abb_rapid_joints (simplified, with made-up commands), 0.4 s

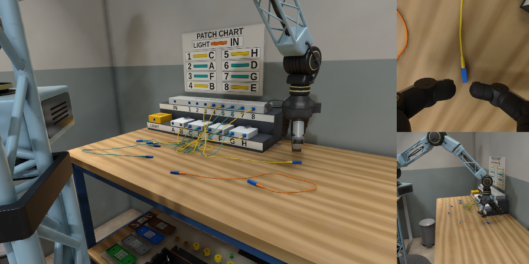R joints 73 57 4 81 -5 42 -39, 321 -734 58, 0 0 -100, 88 -47 0, 17, tips 0 -21 158, 30 122 159, 0 19 160, -30 125 157. Torso joints 596. Base. Camera -366 -271 347, 94 -19 -28, -21 -98 -4
MoveAbsJ [73.2,57.1,4.3,81.5,-5.3,41.8,-38.6], v10, fine, tool0;
g_MoveTo 16.8;
Set_thumb [0.0,-21.3,158.2];
Set_index [30.3,122.2,159.2];
Set_middle [0.0,18.9,159.8];
Set_ring [-30.3,125.0,156.6];
Set_torso [595.8];
Set_base [0.0,0.0,0.0];

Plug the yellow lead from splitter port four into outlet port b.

MoveAbsJ [73.5,58.5,5.3,85.7,-4.5,33.9,-38.8], v150, fine, tool0;
g_MoveTo 15.0;
Set_thumb [0.0,-19.2,157.3];
Set_index [30.3,124.3,157.2];
Set_middle [0.0,17.9,159.8];
Set_base [0.1,0.0,0.0];
